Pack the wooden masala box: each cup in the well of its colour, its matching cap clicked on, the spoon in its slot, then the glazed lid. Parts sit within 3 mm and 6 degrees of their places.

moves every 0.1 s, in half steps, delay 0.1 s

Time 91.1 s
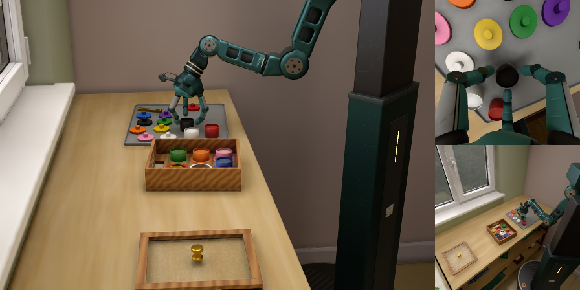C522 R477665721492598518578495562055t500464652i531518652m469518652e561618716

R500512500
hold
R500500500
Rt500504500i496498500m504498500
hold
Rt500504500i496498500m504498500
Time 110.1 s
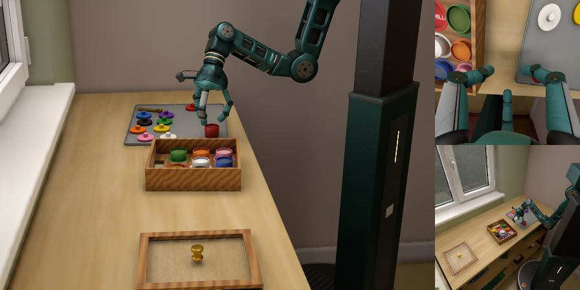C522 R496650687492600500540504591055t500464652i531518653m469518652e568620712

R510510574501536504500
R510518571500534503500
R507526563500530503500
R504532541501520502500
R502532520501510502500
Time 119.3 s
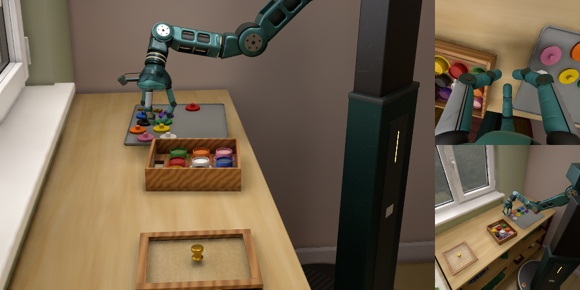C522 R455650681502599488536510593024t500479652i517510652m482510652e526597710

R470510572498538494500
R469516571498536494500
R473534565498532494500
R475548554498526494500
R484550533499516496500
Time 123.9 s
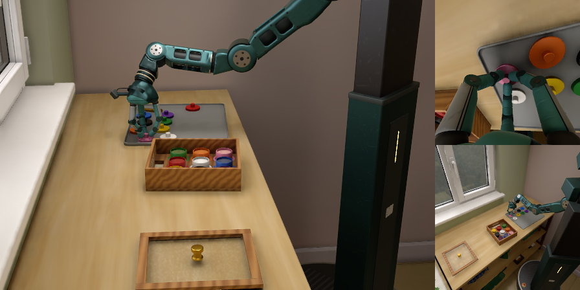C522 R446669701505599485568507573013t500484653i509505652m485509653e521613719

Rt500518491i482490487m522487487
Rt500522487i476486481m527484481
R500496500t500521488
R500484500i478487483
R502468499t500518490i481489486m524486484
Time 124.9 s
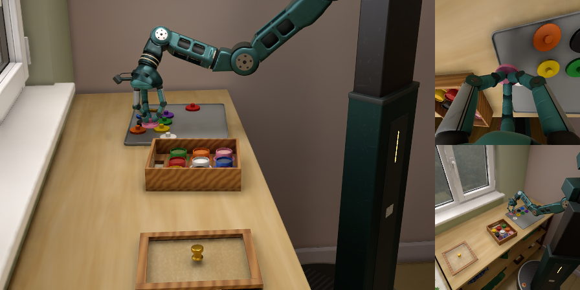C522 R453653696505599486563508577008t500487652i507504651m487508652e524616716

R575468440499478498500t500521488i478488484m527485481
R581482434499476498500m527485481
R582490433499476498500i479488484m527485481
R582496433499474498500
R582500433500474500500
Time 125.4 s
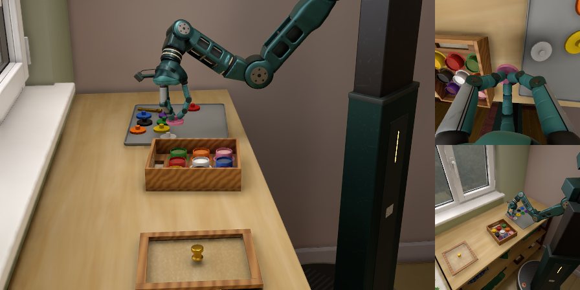C522 R474648679508599487545508589007t500488652i506504650m486508652e534625709

R582502433500476497500
R584502434500476497500i482491487m528485480
R584502434499476498500t500518490i487493491m525486483
R582506436499476498500t500516492i490495494m522488486
R577512439499478498500t500515492i491496495
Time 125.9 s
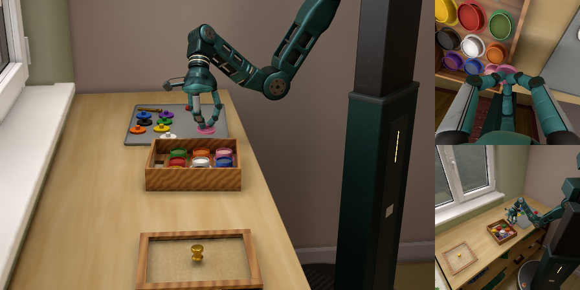C522 R496649662511599489524508597006t500487652i505503649m486508652e546631702

R565520447500480500500i491496495
R542528466500488500500i491496494
R519530485499494498500i491496494
R505520497i491496494
Ri491496495
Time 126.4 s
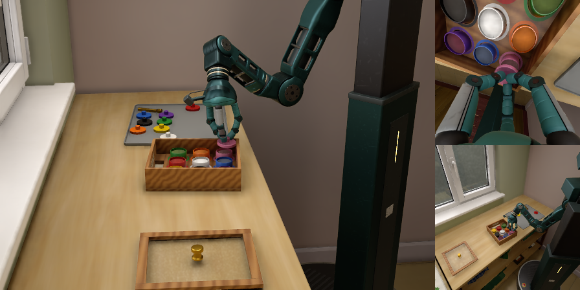C522 R506655654512599491514508599007t500487652i505503649m486508652e553634700

Ri491496495
Ri491496495
R499502498i491496495
R493512500500500497500i491497495
R490524502499500496500i491497495m522487486
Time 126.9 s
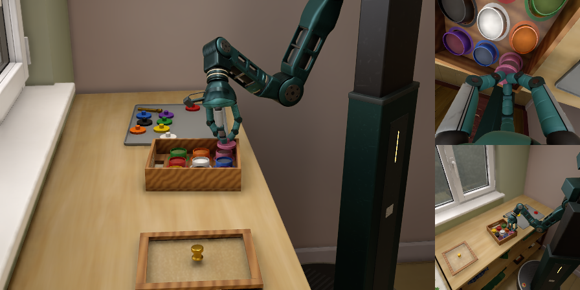C522 R506656654513599491514508599007t500487652i505503650m486508652e553634700

R490528502i491497495
R496530501500500497500t499516491i491497495
R498530501t499516491i492497496m522486486
R501528502t499516491i492497495m522486485
R500528500t499518490i489496494m524485484
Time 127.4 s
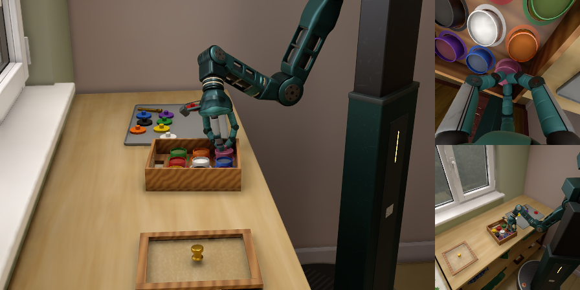C522 R504661655515598490514508599007t500487652i505503650m486508652e553634701

R500526500t500519490i483490487
R500518500t500521488i481489485m527484482
R500508500
R502492499
R503476500
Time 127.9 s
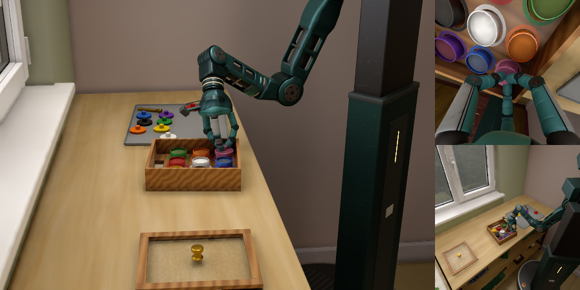C522 R504661655516598490514507599006t500487652i504502649m486508652e552634701

R500468500t500518490i485491488m524486484
R501472502t500515493i489494493m520488488
hold
R500496500t500516492i488493492m521488487
Rt500519490i485491489m524486485
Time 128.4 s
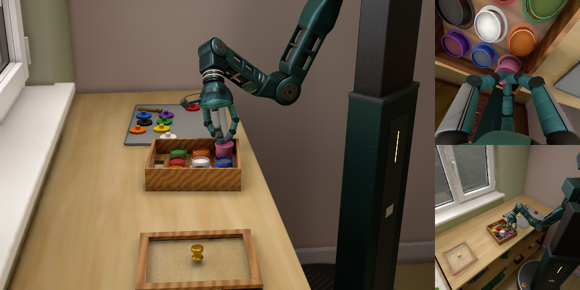C522 R504656655515598490514507599006t500487652i504503649m486508652e551633700

Rt500520488i483490486m526485482
Rt500521487i482489486m527484481
hold
R501510502499500498500
R501520502
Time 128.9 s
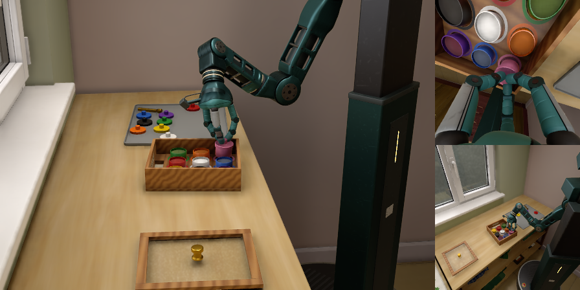C522 R504656655516598490514507599005t500487652i504502649m486508652e551633700

R500526500500500497500
R500524500t500516491i487492490m521487486
R500516500t500506497i495497497m508495496
Rt500499500i501500500m499500500
Rt500499500
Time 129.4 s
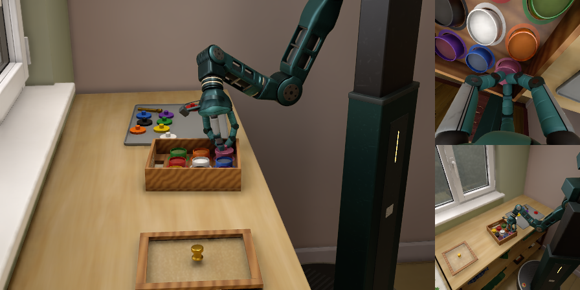C522 R504661655517598490514507599008t500486652i505503649m485509653e552634701

Rt500499500i501501500m499501500
Rt500498500i502501500m498501500
Rt500496500i503502500m497502500
Rt500495500i503502500m496502500
Ri502501500
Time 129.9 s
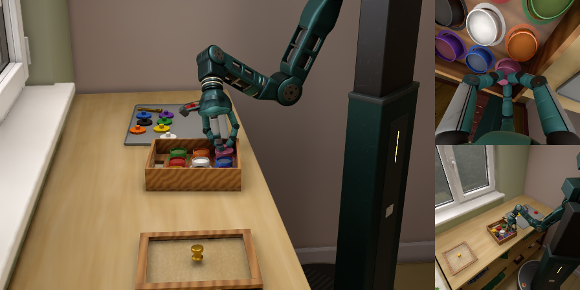C522 R504661655517598491514507599015t500483652i508505649m482510652e552634701

R500500500t500497500
Rm499500500
R500498500m501499500
R500496500t500501500m503499500
R500494500i504502501
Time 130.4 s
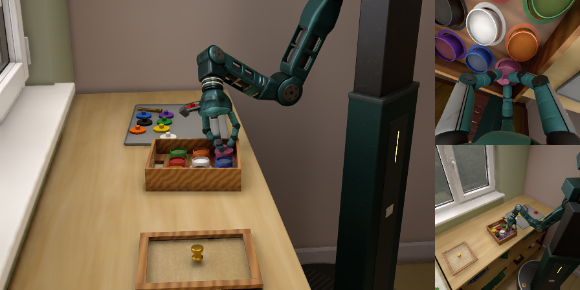C522 R505661655517598491514507599018t500480652i509505649m481511653e552634701

Ri505503502
Rt500500501i506503502
R500496500
R500482500i503502501
R496468505500502500500t500498500i504502501m498501500
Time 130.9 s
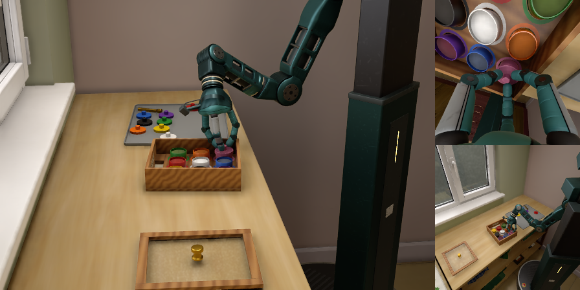C522 R504659655517598490514507599021t500481653i515509651m483510653e551634700

R484458526500510500500
R469458551503518500500
R454468574504526502500t500499500
R446482587504530502500
R444492591506534501500
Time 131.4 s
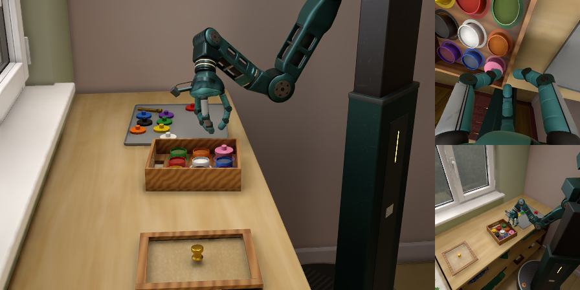C522 R495650669514598489532506595026t500479653i518510652m481511653e546632705

R444496591507534503500
R441500590507534503500
R441500590507532503500
R442500592507532503500
R442500592507534503500
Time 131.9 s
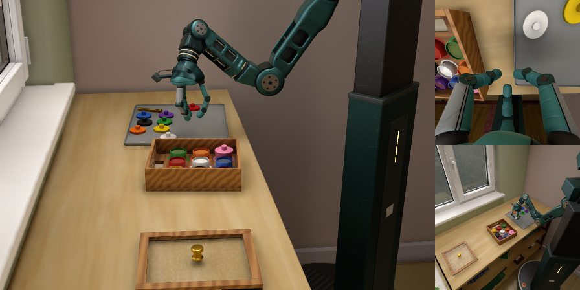C522 R479650693510599491559502581026t500478653i518510652m481511653e540629714

R441500590505534504500
R442500589505532504500
R444500591507532503500
R444498591507534503500
R444500591507534503500
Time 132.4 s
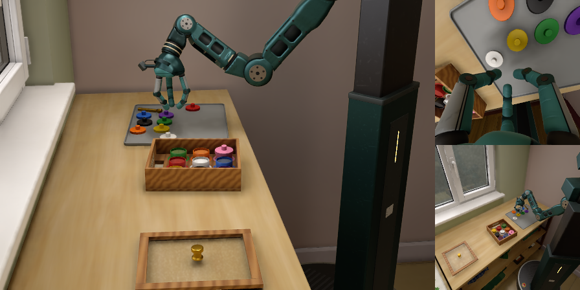C522 R464650717505600493581500559026t500478653i518510652m481511653e532623723

R442500592507534503500
R442502589507532503500
R442506589506532505500
R442514589506532505500
R445522585507532503500
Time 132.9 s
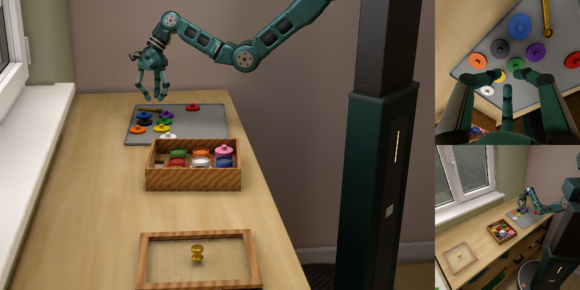C522 R448651741502600497595499532026t500478653i518510652m481511653e524614732

R451536573505528504500
R461550559505522504500
R478550535504514502500
R489542512
R497524500
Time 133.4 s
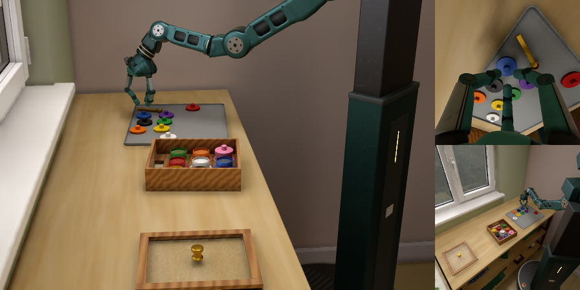C522 R439662754501600500599499515026t500478653i518510652m481511653e519606736

R500508497
hold
hold
R499512498
R499524498
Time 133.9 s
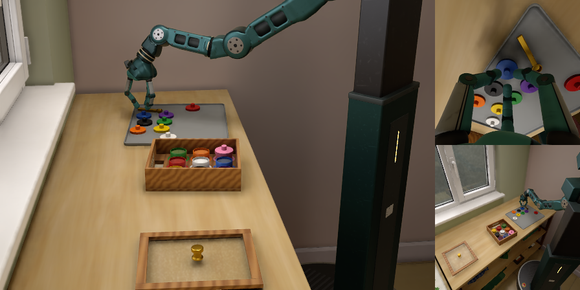C522 R439664754500600500599500516026t500478653i518510652m481511653e519606736

R499530498
R497526500
R499516498
hold
hold
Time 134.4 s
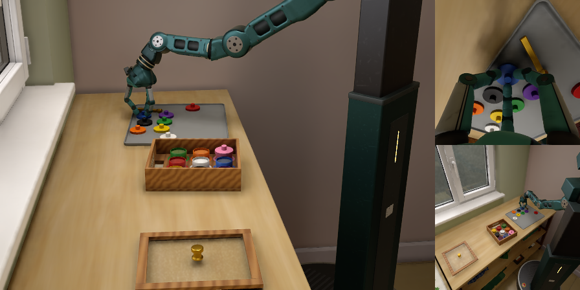C522 R439669754500600500599500516026t500479652i518510652m481511652e519606736

Rt500503500i498499500m502499500
Rt500505500i496498500m504498500
Rt500505500
Rt500505500i496498500m504498500
R501502502t500505500i496498500m504498500
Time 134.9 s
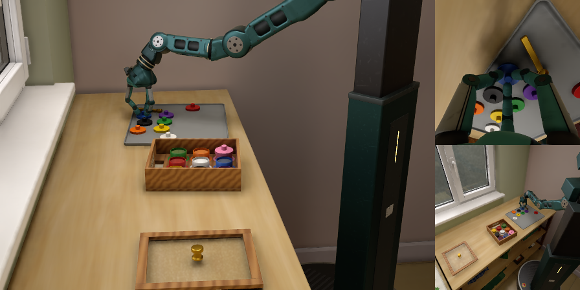C522 R439669754500600500599500516017t500484653i515508652m485509652e519606736

Rt500505500i496498500m504498500
Rt500505500i501500500m504497500
Rt500501500m505497500
Rt500505497i493496497m506497497
Rt500513493i483490491m515491490
Rt500521488i474485483m523487483
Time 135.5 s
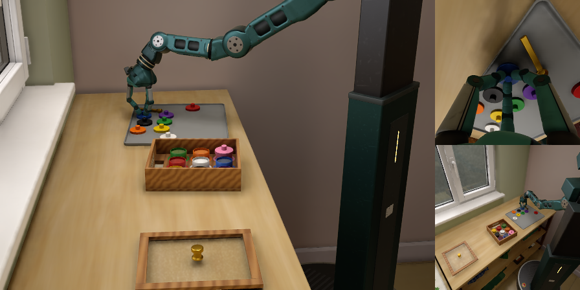C522 R439669754500600500599500516010t500487653i513508652m489506653e519606736

Rt500522487i474485481m525486481
R500500500i474485482
R500486500t500520488
R500468497m524486482
R503448491500496500500
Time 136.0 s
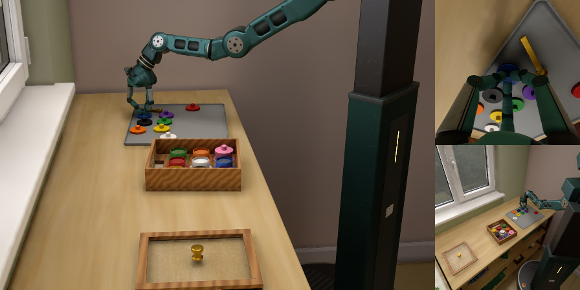C522 R439667754500600500599500516008t500489652i512507652m490506652e519606736

R511438480500492500500
R523436462500486500500
R533444446500478500500
R540456428499472498500
R547468416499466498500
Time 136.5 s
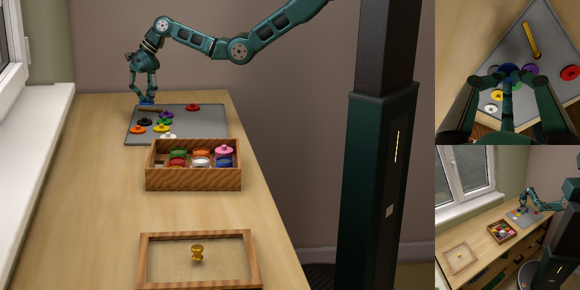C522 R445652745499600501596501528008t500489652i512507652m490506652e524613731

R551482409499464498500
R551492406499464498500
R552498407499462498500
R552500407499462498500
R552500407499462498500
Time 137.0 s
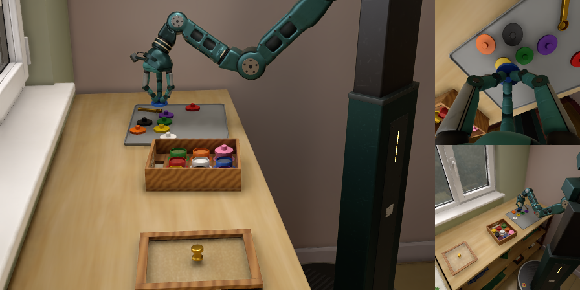C522 R458649721499600500582500558008t500489652i512507652m490506652e531623721

R552500407499464498500
R552500407499464498500
R551500409499464498500
R551500409499464498500m523485482
R552502407499464498500m523485482
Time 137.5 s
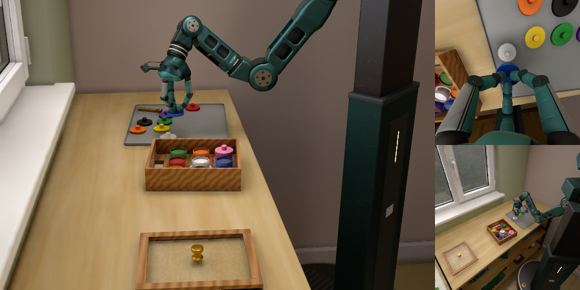C522 R472648696500600500558500581008t500489652i512507652m490506652e538628712

R552500407500464500500m523485482
R552500407500462500500i475484482m523485482
R551500409499464498500i475484482m523485482
R551500409499464498500i475484482m523485482
R551500409499464498500i475484482m523485482
